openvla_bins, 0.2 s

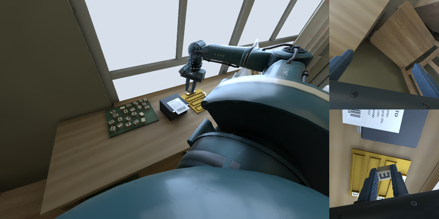R 139 -110 671, -1 71 70, -83 -39 39, 23. L -507 84 259, 0 71 71, -65 54 -54, 110. Base. Head -50 45. Camera 1292, 0 -71 -71

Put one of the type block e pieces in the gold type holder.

165 130 150 128 156 156 0 128 128 128 128 128 128 255 128 128 128 128 128
